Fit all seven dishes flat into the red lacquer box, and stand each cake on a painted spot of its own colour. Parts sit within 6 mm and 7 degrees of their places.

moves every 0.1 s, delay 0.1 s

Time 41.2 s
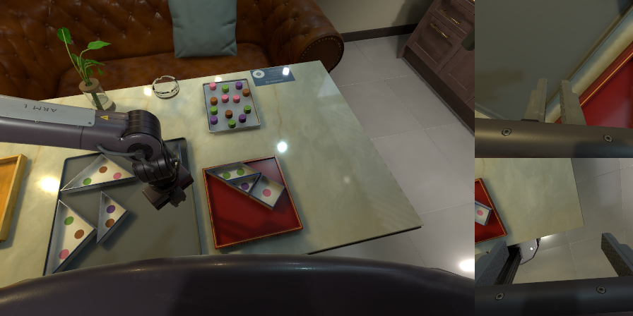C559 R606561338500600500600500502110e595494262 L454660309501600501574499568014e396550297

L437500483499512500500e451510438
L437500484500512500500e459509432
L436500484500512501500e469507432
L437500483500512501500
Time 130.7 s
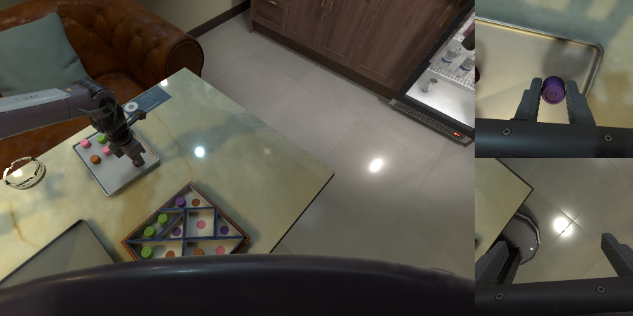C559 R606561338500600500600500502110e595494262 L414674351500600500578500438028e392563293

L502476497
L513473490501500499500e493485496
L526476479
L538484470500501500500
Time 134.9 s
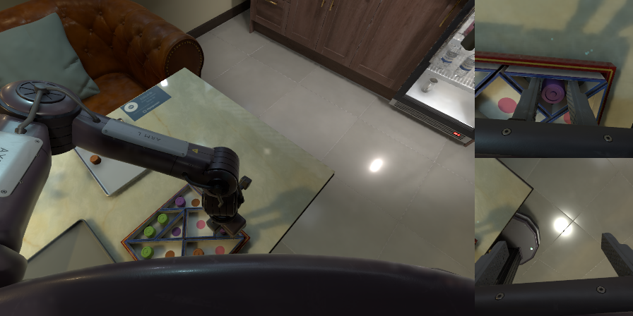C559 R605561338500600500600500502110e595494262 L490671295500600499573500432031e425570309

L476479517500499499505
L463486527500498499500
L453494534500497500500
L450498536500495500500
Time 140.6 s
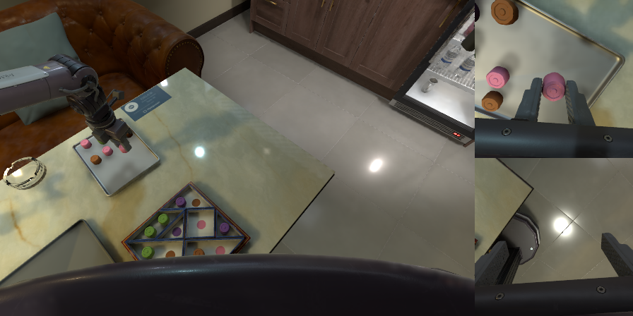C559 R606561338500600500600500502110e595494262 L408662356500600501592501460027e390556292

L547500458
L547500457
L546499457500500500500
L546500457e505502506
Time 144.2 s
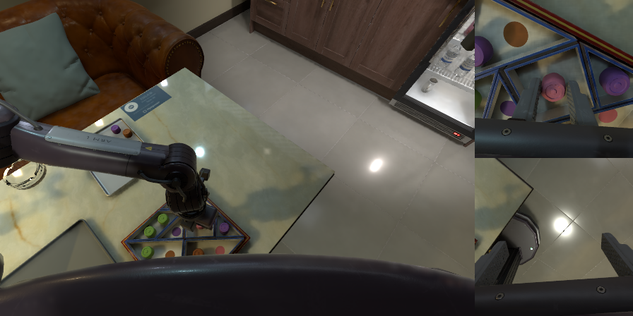C559 R605561338500600500600500502110e595494262 L472673298500600500593500462031e405570302

L497481500
L486478507
L471479515500500500504
L458486523
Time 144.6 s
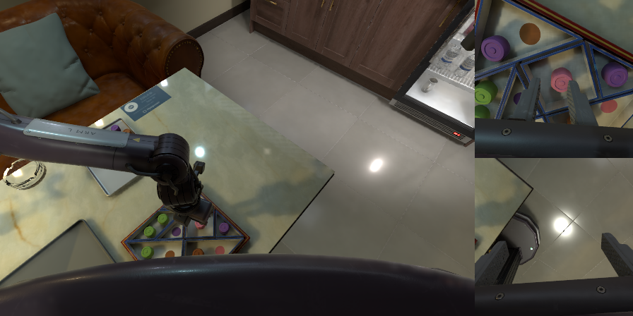C559 R605561338500600500600500502110e595494262 L467665300500600500593500462031e401566300

L448494528
L444498530
L444499531
L445500531e482489479
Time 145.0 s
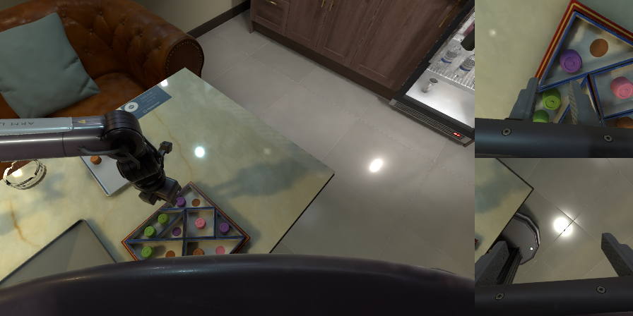C559 R606561338500600500600500502110e595494262 L445662313501600500593499462035e386559288

L445500531
L445499531
L444499531
L444499531
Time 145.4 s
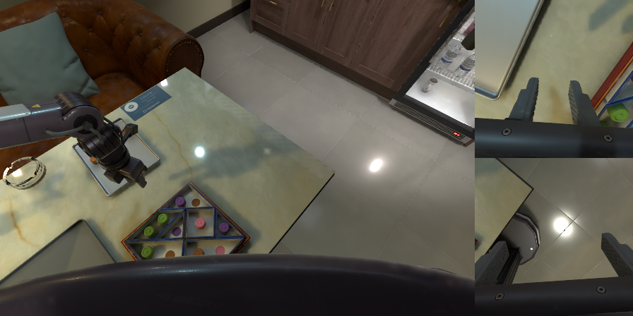C559 R606561338500600500600500502110e595494263 L420662328501600500593499462035e379556279

L445500531
L445500531
L447500530
L451500528e513502517
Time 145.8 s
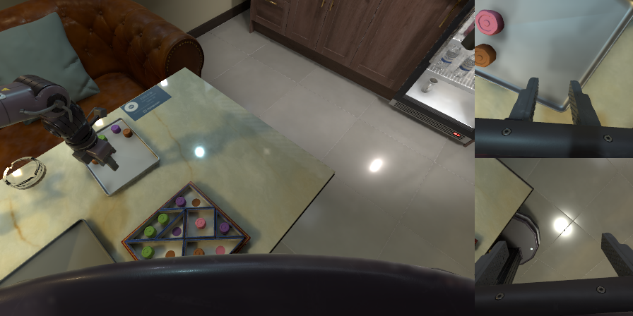C559 R606560338500600500600500502110e595494262 L396662342501600500593499462035e379556279

L456501524e515503522
L466503519
L476504513501500501500
L488502506
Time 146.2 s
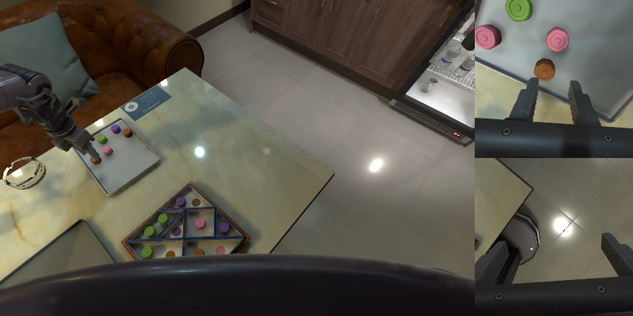C559 R606561338500600500600500502110e595494262 L378664352501600500593499462035e385557286

hold
L500498499
hold
L501500499
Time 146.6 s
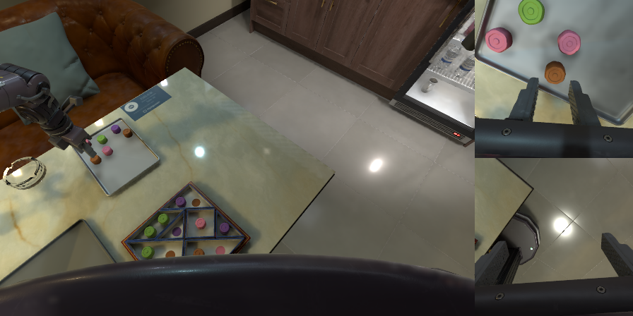C559 R606561338500600500600500502110e595494262 L376664353501600500593500462035e386558288

L501508499
L501514499500500501500
L501516499
L501516499500500500495
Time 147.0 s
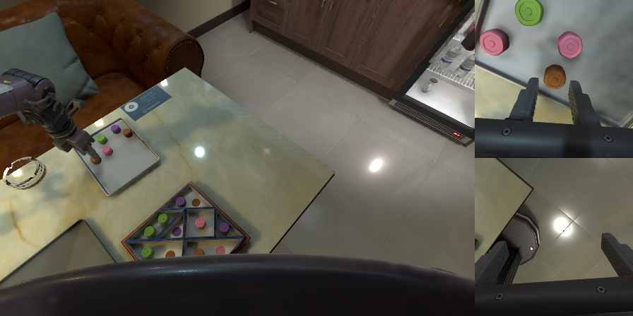C559 R606561338500600500600500502110e595494262 L376669353500600500593500462035e387560289

L501513499
L500508499
L500504499
hold
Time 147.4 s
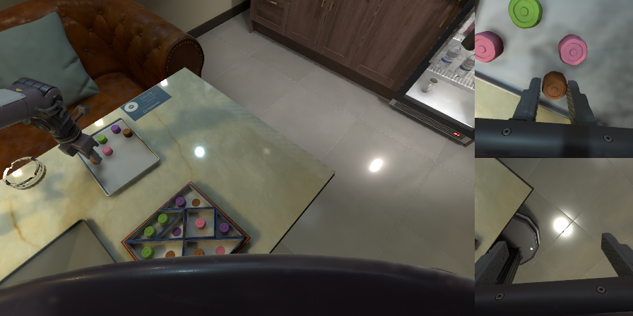C559 R606561338500600500600500502110e595494262 L376674353500600500593500462030e389564290

hold
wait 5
L502498498
hold
hold
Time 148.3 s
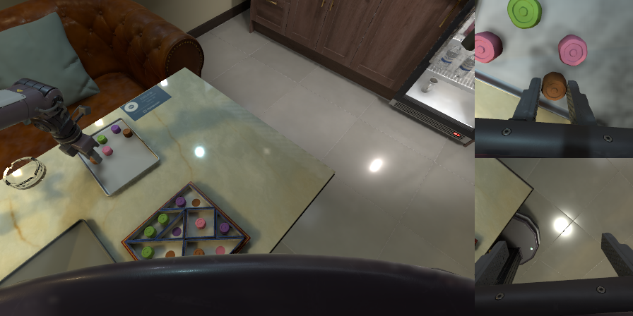C559 R606561338500600500600500502110e595494262 L377674353500600500593500462030e389564290

hold
L501499499500500500497
hold
hold
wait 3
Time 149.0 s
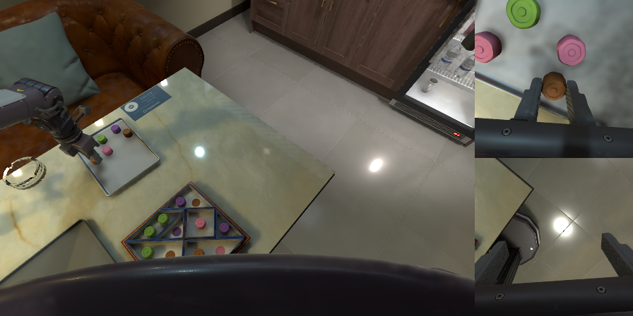C559 R606561338500600500600500502110e595494262 L377674353500600500593500462028e389564290

hold
L500488499
L501477497
L511473488
L522475476
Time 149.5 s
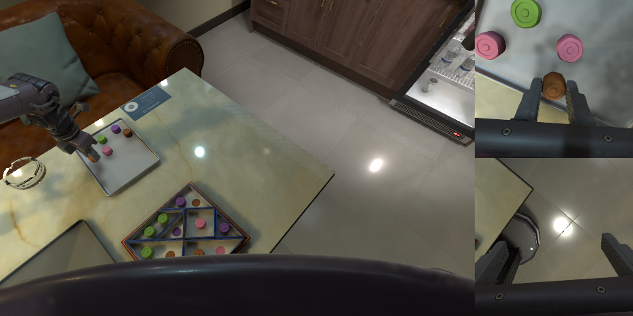C559 R606561338500600500600500502110e595494262 L377669353500600500593500462027e387561288

L533483465
L541493457
L545498454
L545499454e489497481
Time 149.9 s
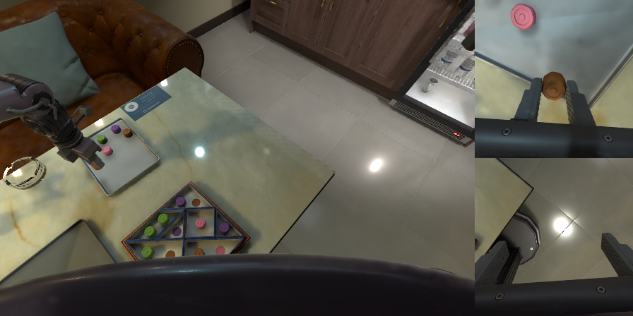C559 R606561338500600500600500502110e595494262 L390662339500600501593501462027e377555276

L545500454
L546500454
L545500454499501500500
L545500454
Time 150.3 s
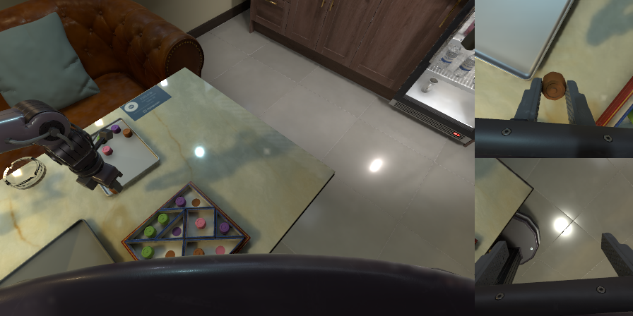C559 R606561338500600500600500502110e595494263 L410662319499600501593501462027e373555267

L545500454
L544500454
L544500455e508505519
L543500456e514507527
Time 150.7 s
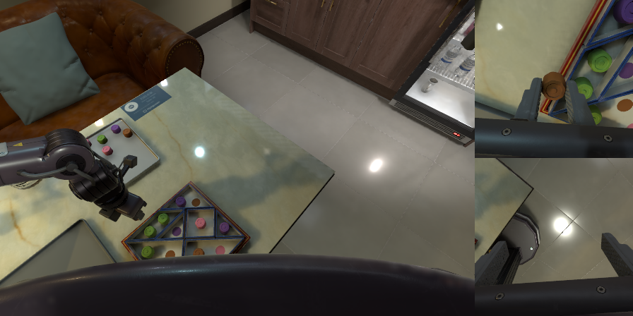C559 R606561338500600500600500502110e595494263 L430662299499600500592501462027e373557268

L539501459e516510530
L533503465e520513530
L525505473e519513526
L518506481
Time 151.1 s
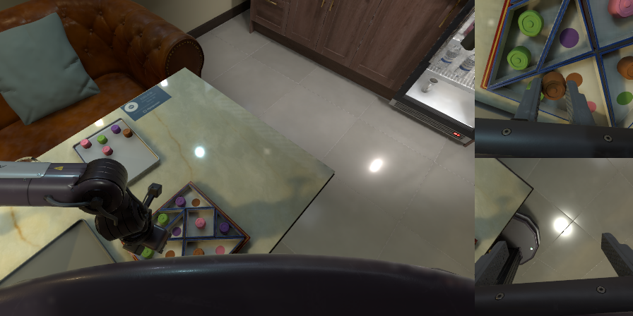C559 R606561338500600500600500502110e595494263 L447663281499600500592501461027e380562281

L509504490
hold
hold
hold
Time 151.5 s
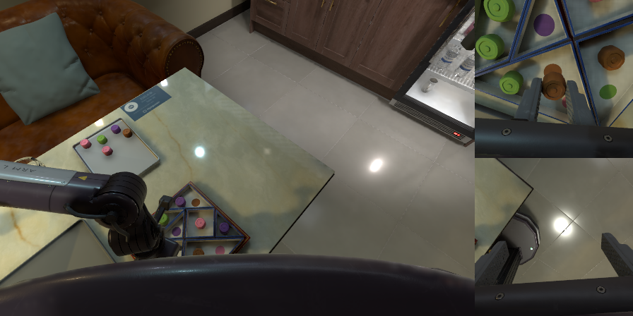C559 R605561338500600500600500502110e595494263 L452665276499600500592501461027e385565286

hold
L499500500
L499500501
hold
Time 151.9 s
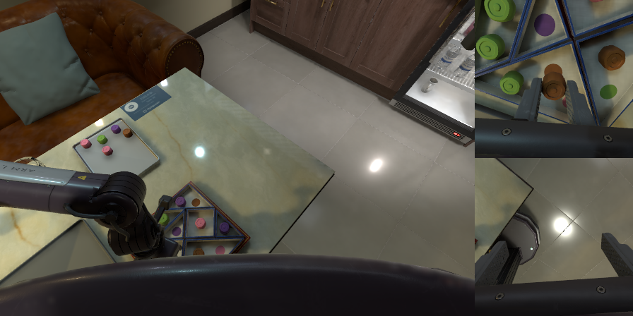C559 R606561338500600500600500502110e595494263 L452665277499600500592500461027e385565286

hold
hold
L499506498501501499500
L499512497
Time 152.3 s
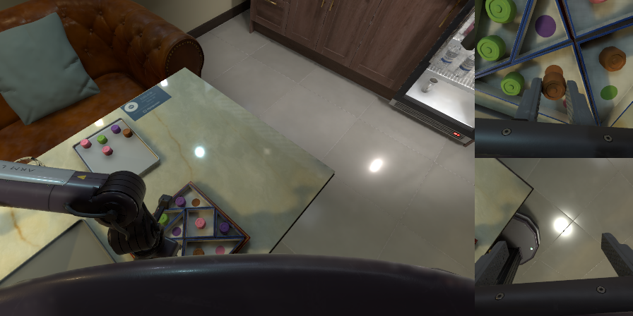C559 R606561338500600500600500502110e595494263 L452665277500600500592500461027e385565286

L499513498
L499512499
L500510499
L500507499500500500503
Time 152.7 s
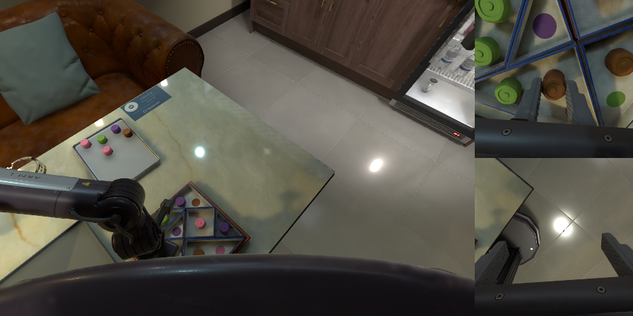C559 R606561338500600500600500502110e595494263 L452671277500600500592500461027e384568284

L500504499
hold
hold
hold
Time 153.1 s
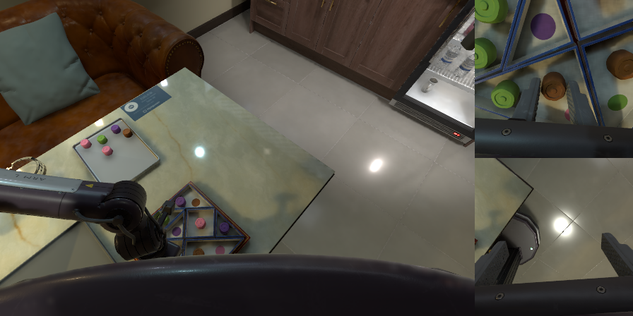C559 R606561338500600500600500502110e595494263 L452673276500600500592500461030e385569285

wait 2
L499491499
L498481501
L490478511
L480479523500499500505
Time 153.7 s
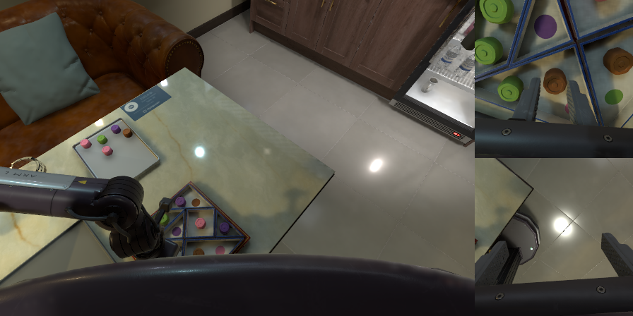C559 R606561338500600500600500502110e595494263 L451667277500600500592500461030e384567284

L471486536
L464494545500498500500e485482478
L460498549500497500500
L461499549500497500500
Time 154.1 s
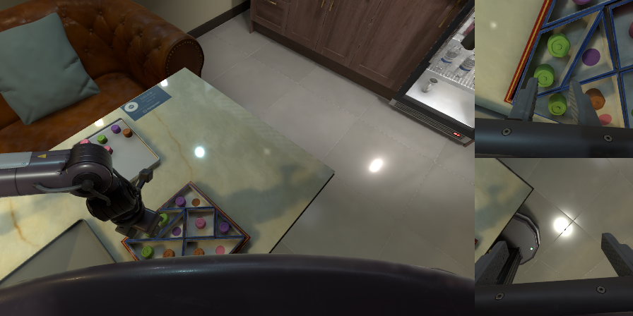C559 R606560339500600500600500502110e595494263 L437662295500600500593500463035e376558274

L461499549500497500500
L460499549500497501500
L461499549501497501500
L461500549501497500500
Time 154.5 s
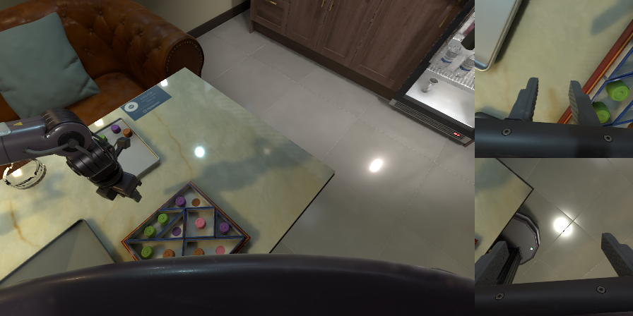C559 R606560338500600500600500502110e595494263 L420662317500600500595500467035e375556271

L461500548500497500500e510498518
L461499549500497500500e514498525
L461499549501497501500e517500528
L461499548501497501500e521503530
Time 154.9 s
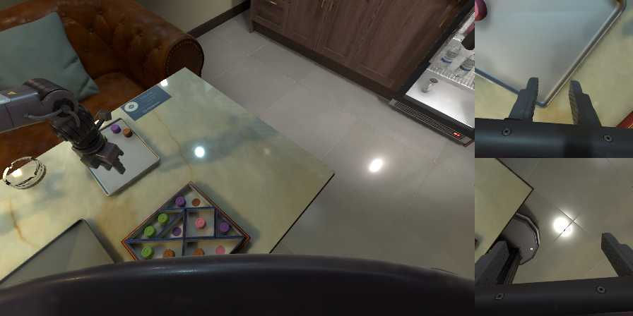C559 R606560338500600500600500502110e595494262 L402662340501600500596499472035e379555278

L464500544501497500500e524506531
L469501538501497500500
L475503529500498501500
L482504521
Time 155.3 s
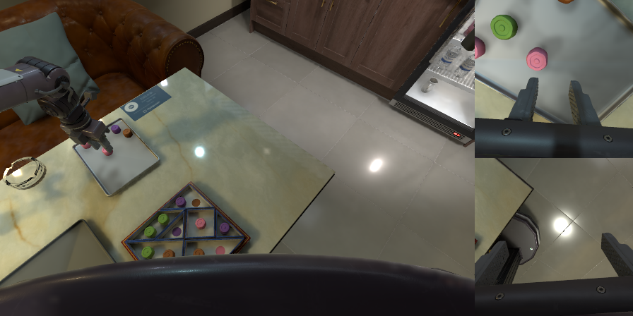C559 R606561338500600500600500502110e595494262 L388663358501600500597499476035e388557290

L491503510
hold
hold
hold
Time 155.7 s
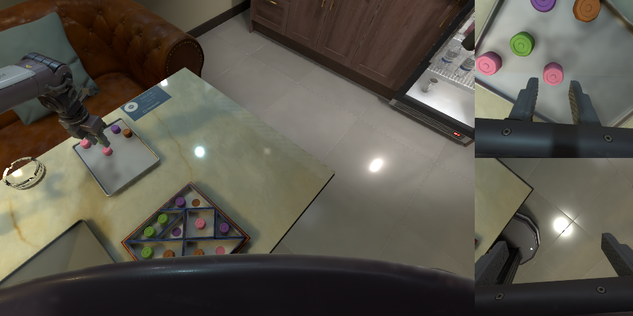C559 R606561338500600500600500502110e595494262 L384664362500600500597500476035e395561296

L500499499
hold
L501503499
L500510499
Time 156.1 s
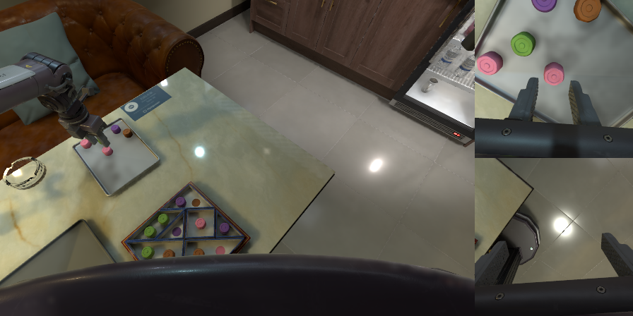C559 R606561338500600500600500502110e595494262 L384664363500600500597500476035e395561296

L500516498
L500517498
L500514499501500500495
L500511498
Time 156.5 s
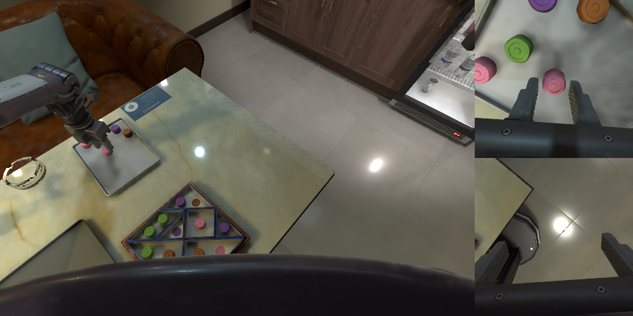C559 R606561338500600500600500502110e595494262 L384671363500600500597500476035e398565297

L501507498
hold
hold
L500499498
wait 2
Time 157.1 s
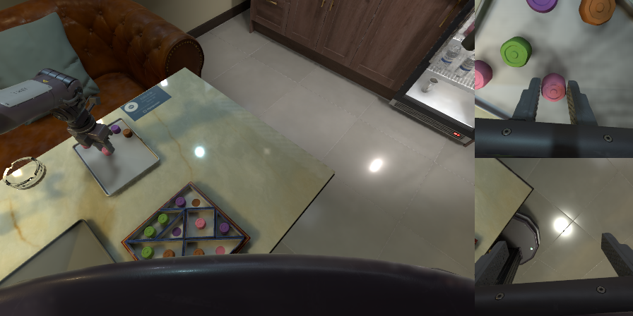C559 R606561338500600500600500502110e595494262 L384674363500600500597500476030e399567298

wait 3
L501498497
hold
hold
L501499498
hold
L501499498500500500497
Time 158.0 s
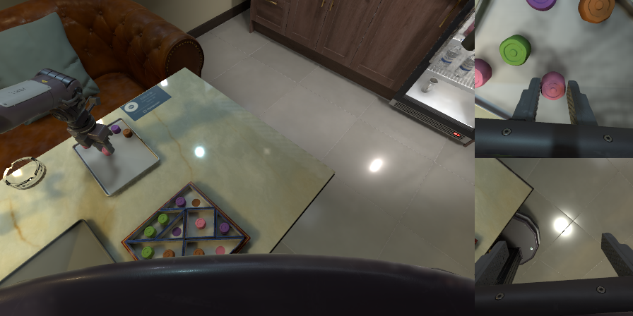C559 R606561338500600500600500502110e595494262 L384674362500600500597500476030e398567297

hold
hold
hold
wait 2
L500488499
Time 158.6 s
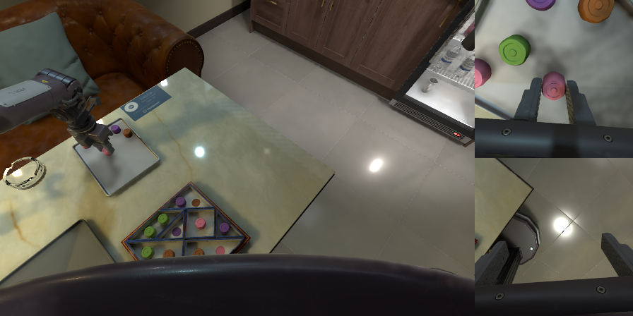C559 R606561338500600500600500502110e595494262 L384674362500600500597500476028e398567297

L501478498
L510473490500499501500
L523475479499498501500
L535483470500497500500
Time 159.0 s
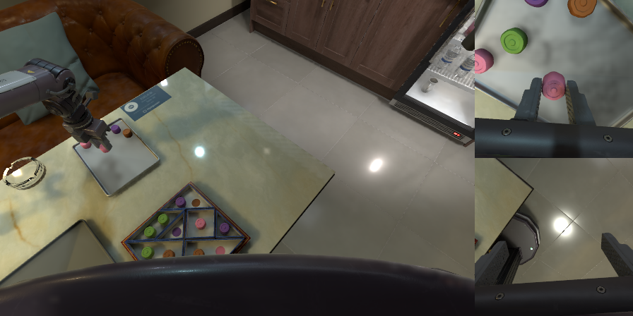C559 R606561338500600500600500502110e595494262 L388665359499600500597501477028e393561294

L544493463500495499500
L548498461500492499500
L549499461500491500500e491498489
L549500460499490500500
